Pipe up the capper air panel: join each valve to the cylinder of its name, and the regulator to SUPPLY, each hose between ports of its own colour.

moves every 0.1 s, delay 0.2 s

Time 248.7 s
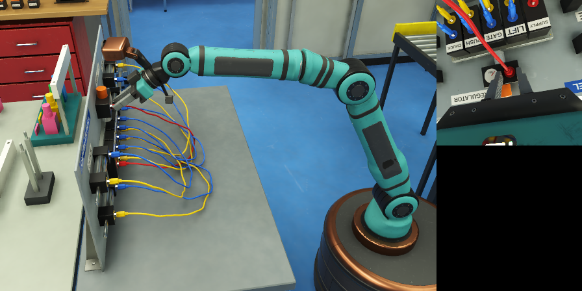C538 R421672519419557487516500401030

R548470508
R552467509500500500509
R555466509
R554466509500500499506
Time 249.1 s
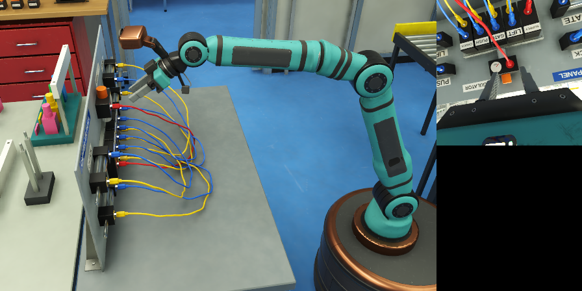C538 R435664521419557487516500401053

R549470508
R541474507
R527483505
R515489503
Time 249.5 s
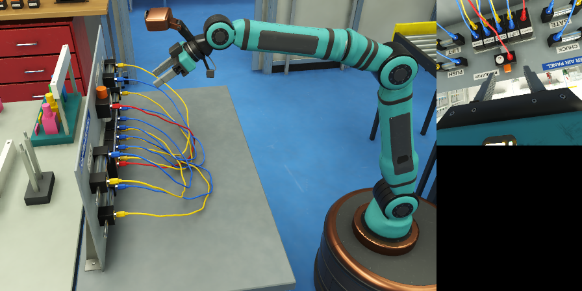C538 R453652524419557487516500401060

hold
hold
hold
R502498500
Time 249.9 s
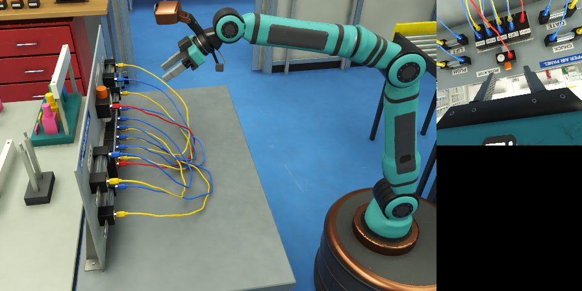C538 R458649525419558487516500401060

hold
hold
hold
hold
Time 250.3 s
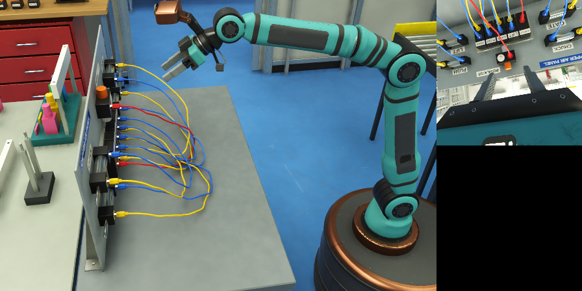C538 R458649525419558487516500401060

hold
hold
hold
hold
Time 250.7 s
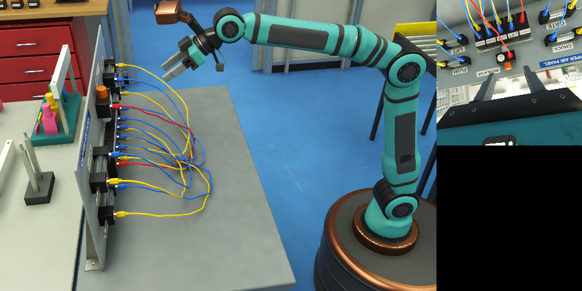C538 R458649525419558487516500401060

done
